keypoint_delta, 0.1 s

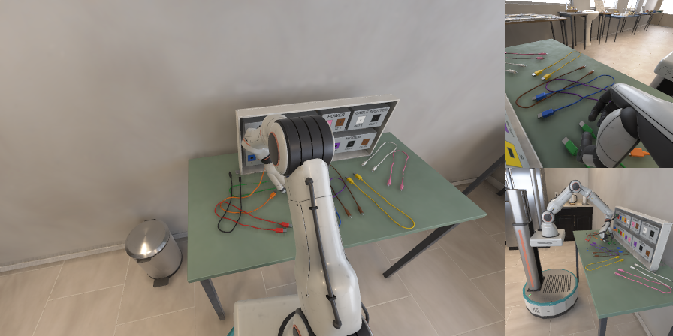R 184 706 635, 30 87 38, 61 13 -78, 14, tips 24 42 155, 24 92 157, 9 62 105, -14 57 94, -30 55 85. Base. Camera 731, 0 70 72, 100 0 0

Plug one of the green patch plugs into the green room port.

R500517500498499503504500496t500500500i500500500m500500500r500500500l501500499 B500500500
